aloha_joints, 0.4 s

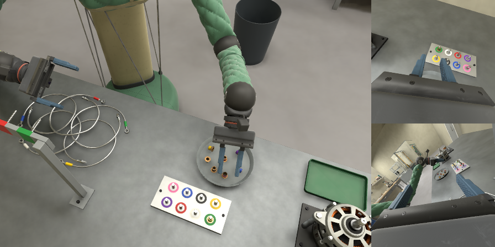R joints -5 50 -2 135 -91 30 -8, 606 -236 228, 60 79 -7, 71 -57 -41, 110. L joints 34 17 -20 95 -147 65 -9, 959 140 119, 72 -39 -57, -52 -85 -8, 36. Torso joints 685. Camera 1227 -76 844, -53 17 -83, 32 95 0
[0.585, 0.305, -0.355, 1.662, -2.559, 1.129, -0.165, 0.33, -0.092, 0.873, -0.034, 2.349, -1.592, 0.522, -0.134, 1.00, 0.685]

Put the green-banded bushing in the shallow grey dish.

[0.658, 0.222, -0.407, 1.486, -2.586, 1.138, -0.132, 0.33, -0.092, 0.874, -0.034, 2.351, -1.594, 0.522, -0.131, 1.00, 0.685]
